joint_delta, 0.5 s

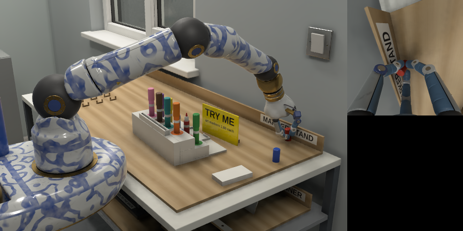R joints 28 63 37 67 131 -38 59, 748 -112 39, 42 -5 -91, -68 64 -35, 11, tips 0 -11 148, 8 5 147, -15 13 148. Torso joints 584. Base. Camera -271 -960 612, 53 77 -37, 82 -57 -2

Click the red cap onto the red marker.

R521416517573519476529489t500510496i500500500m510489494 B500500500
